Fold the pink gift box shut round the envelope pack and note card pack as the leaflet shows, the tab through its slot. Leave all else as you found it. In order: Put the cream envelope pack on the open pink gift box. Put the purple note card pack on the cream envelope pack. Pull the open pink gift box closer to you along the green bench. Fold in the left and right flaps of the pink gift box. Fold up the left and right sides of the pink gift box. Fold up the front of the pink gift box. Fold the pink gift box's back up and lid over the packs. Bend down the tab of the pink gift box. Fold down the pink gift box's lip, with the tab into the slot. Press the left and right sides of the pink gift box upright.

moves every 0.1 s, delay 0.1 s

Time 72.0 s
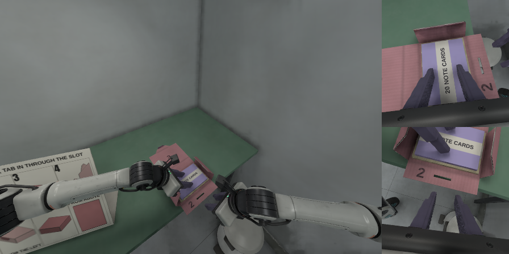C541 R521646302470590533572499569040e612583263 L496642324546581536561500421050e394582274 E500540

R493523510
R491512513
R493499510
R497489506
R499483502
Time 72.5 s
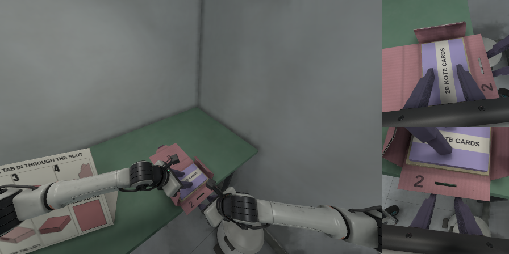C541 R515655304472589536579500561040e607588265 L496642323546581536561500421050e394582274 E500540

R499481502
R498481503
R497482505
R495485508
R493488510
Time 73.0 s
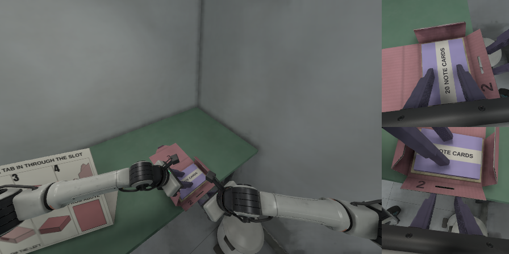C541 R514646305472589535579500561040e606586268 L496642324546581536561500421050e394582274 E500540

R491491512
R490494513
R490498513
R491501511
R499498502
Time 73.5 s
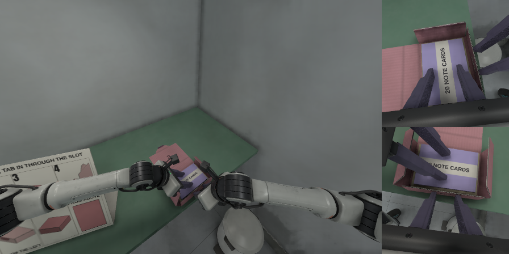C541 R509642311472589535579500561040e602585273 L496642324546581536561500421050e394582274 E500540

R506492494
R506485494e508491501
R502483497
R501490500
R500497500
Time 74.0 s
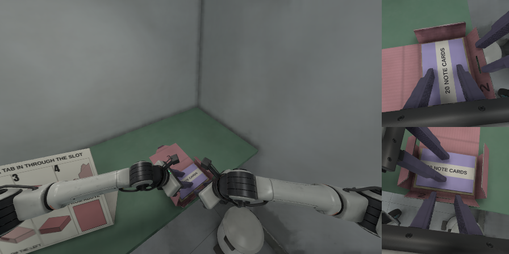C541 R510637310472589536579500562040e603582274 L496642324546581536561500421050e394582274 E500540

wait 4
R500501501
hold
R500501501
hold
hold
R497499503504495504530 L497499498
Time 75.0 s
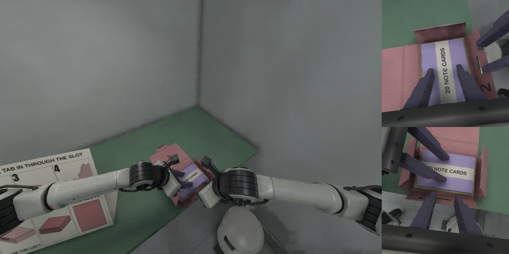C541 R510635310472589536579500561040e603582274 L496642324546581536561500421050e394582274 E500540

R493498505507490507500 L494489500498500502540
R492498505508488508500 L490476508498498503540
R490497505508488509500 L485471517497495503540
R490498506508489509500 L477478531497491503540
R490500506508489509500 L469488542497486502540
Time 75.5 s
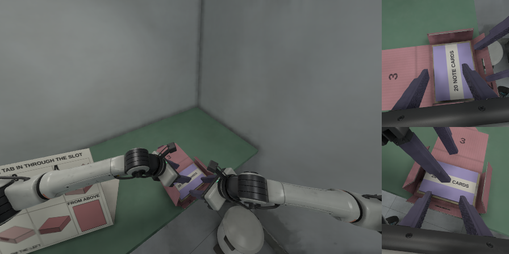C541 R506634313454579540566501575070e609581268 L490633328541584535566500425084e393577276 E500540

R490503507509492510500 L466495546497484502523
R489505509509495512500 L467498547497484502500e504491509
R488509510509498512500 L471502547497483502500e508493511
R489512510508499511500 L472507547498483502500
R493515506505500507500e495520483 L473511547498484502500
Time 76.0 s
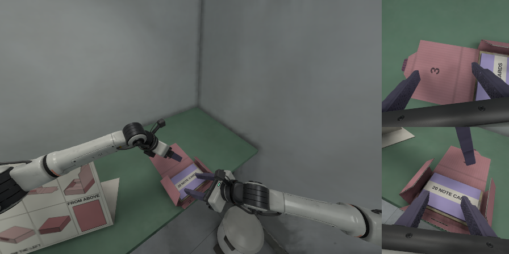C541 R501636317437563545558500582070e613584261 L475631351528587540583498445114e395572281 E500540

R497516503e493518485 L474513546498484502500
R498513501500500501500e494513489 L475514546498483502500
R499510501e495509494 L475514546498483502500
R501510500 L475514546498484502500
L477513543498485502500
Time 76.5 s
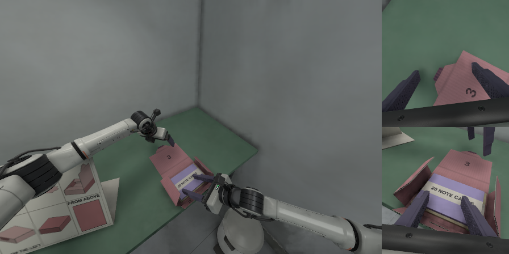C541 R498642319432555547557500582070e610591255 L459638379511591541597499476114e407571289 E500540

L485509527499490501500
L495503510
L499500502
L500500501501500501500
L500502501
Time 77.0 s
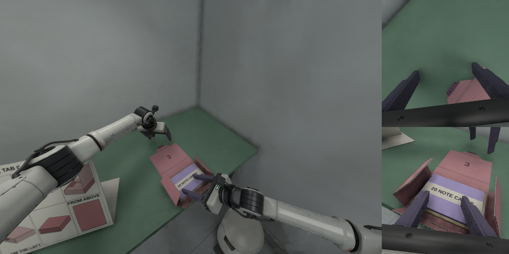C541 R498642319431555548557500582070e610592254 L454641389506591540599499488114e419570295 E500540

L501508499
L502516498
L502516498
L502510498
L504505496
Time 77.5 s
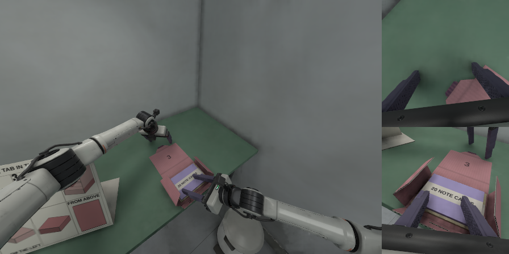C541 R498642319431555548557500582070e610592254 L455646388505591540599500488114e420572294 E500540

L505501494
L504497495
L502494497
L500496501
L497500505
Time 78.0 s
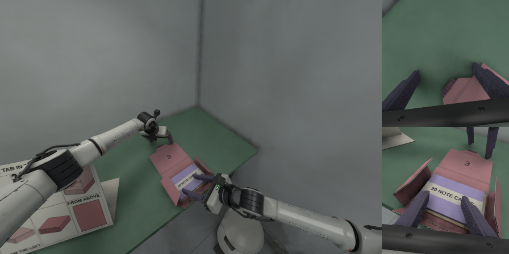C541 R498642319431555548557500582070e610592254 L456645386504591541599500489114e418572293 E500540

L497504505
L498506502
L502505497
L505502494
L504500495
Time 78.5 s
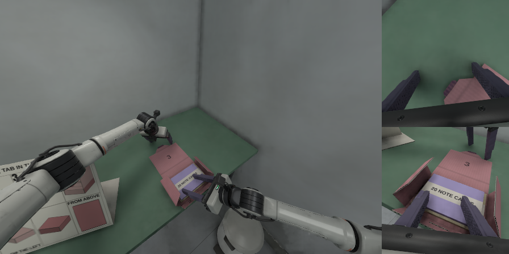C541 R498642319431555548557500582070e610592254 L455647387505591540599500488114e419572294 E500540

L503500496
L503491497500501500500
L504481496501501500500
L504475495501502499500
L505476495501502499500
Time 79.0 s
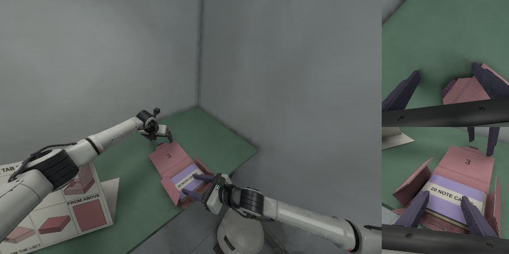C541 R498642319431555548557500582070e610592254 L456641386504590543599501489114e416571293 E500540

L504486496
L503496497
hold
hold
L504491496501501499500
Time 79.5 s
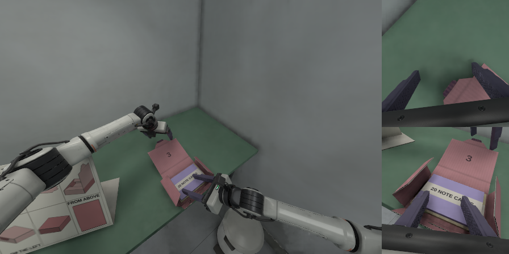C541 R498642319431555548557500582070e610592254 L457635385505590544599501488114e413569293 E500540

L507480492502501499500
L508476490502501500500
L509477489502501500500
L510478488
L511480487
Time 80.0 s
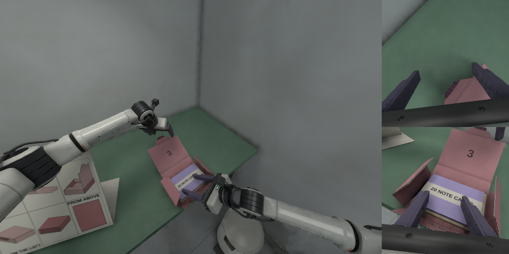C541 R498642319431555548557500582070e610592254 L460624381505587548599500489114e408567292 E500540

L512482486
L513484485500501500500
L514487483
L515490482
L515494481
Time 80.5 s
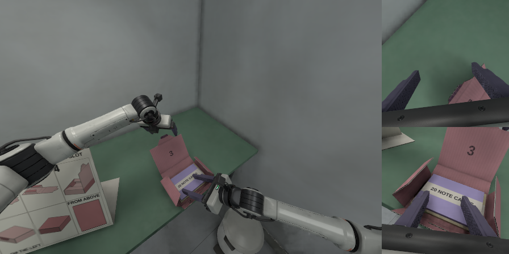C541 R498642319431555548557500582070e610592254 L467615372506587549599500488114e406565292 E500540

L517497480
L520503475
L524511471499501500500
L524521474496506501500
L522527480494512501500
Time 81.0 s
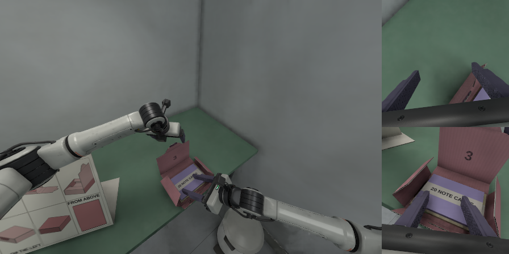C541 R498642319431555548557500582070e610592254 L478616359507588548599500486114e407566292 E500540

L513529488494516501500
L504528495495517501500
L496527499496518502500
L491525502497518503500
L487521506498518503500
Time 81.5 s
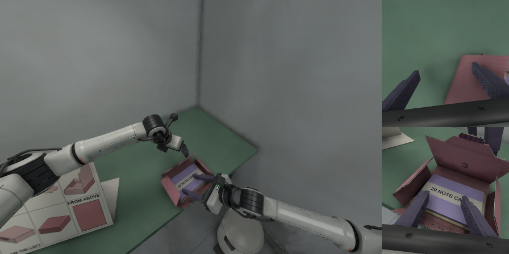C541 R498642319431555548557500582070e610592254 L482629354516592537592500460114e407571290 E500540

L485519509498518503500
L483518512498518503500
L482518514499518503500
L484521512500518502500
L488522508500517501500
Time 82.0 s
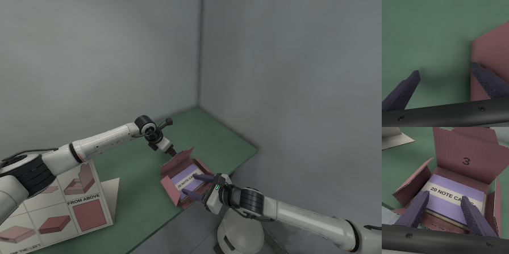C541 R498642319431555548557500582070e610592254 L473640360523594527571503430114e405571289 E500540

L494514505500510501500
L499505502
L501501501501500500500
hold
L499500501500500500500
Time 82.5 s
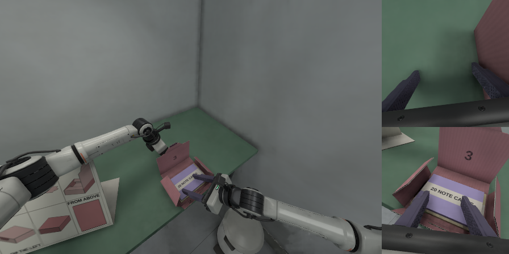C541 R498642319431555548557500582070e610592254 L470646362525594524562504421114e406572288 E500540

hold
hold
L501502499
L502503498
L504503496
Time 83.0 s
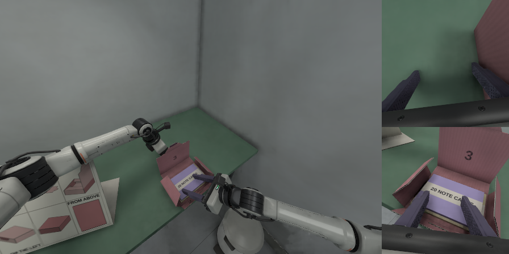C541 R498642319431555548557500582070e610592254 L470646361525594524561504421114e406572288 E500540

L505502495
L504499496
L502496498
L502493497
L503491497
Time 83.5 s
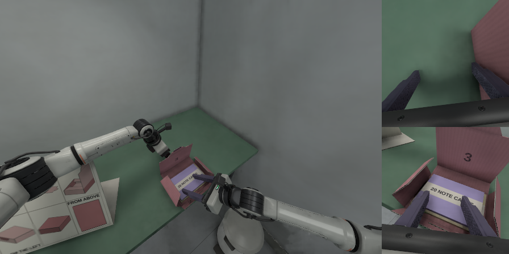C541 R498642319431555548557500582070e610592254 L472645360525594524562504421114e405572288 E500540

L505490495
L506490493
L508490490
L511491488
L513494486
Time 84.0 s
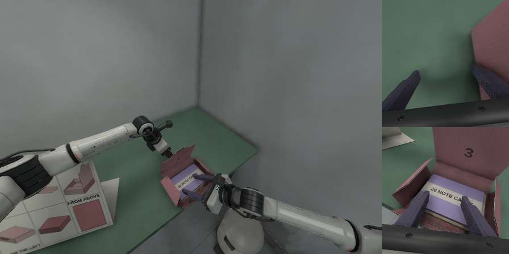C541 R498642319431555548557500582070e610592254 L474639357524594525562505422113e404570288 E500540

L513498484
L512502486
L508504490
L501500498497500498500
L495494505494500496500
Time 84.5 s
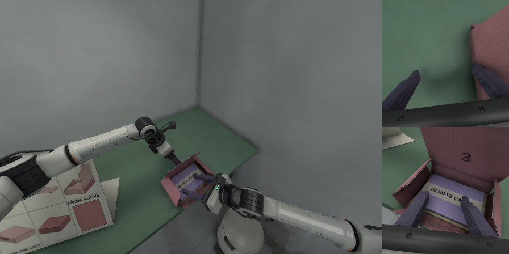C541 R498642319431555548557500582070e610592254 L478637352525594524562503421114e403570288 E500540

L496484503489500492500
L501478495484500487500
L509482483482501485500
L517489475482501486500
L520498472485500489500
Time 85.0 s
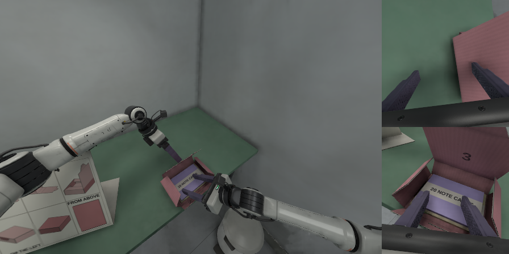C541 R498642319431555548557500582070e610592254 L479629348544590500559471424114e403568289 E500540

L519503474489500492500
L517507475493500494500
L517508476496500497500
L517508478
L515506481
